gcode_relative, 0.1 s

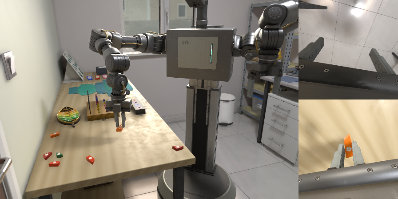R 550 -244 70, 0 0 -100, -29 96 0, 19. L 384 331 237, 0 0 -100, -66 75 0, 110. Base. Camera 1340 286 515, -85 -41 -33, -42 91 -3

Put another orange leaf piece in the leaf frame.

T1 G91 G1 X-2.7 Y-28.4 Z0.3 A0.0 B-0.1 C-5.1 S0.0
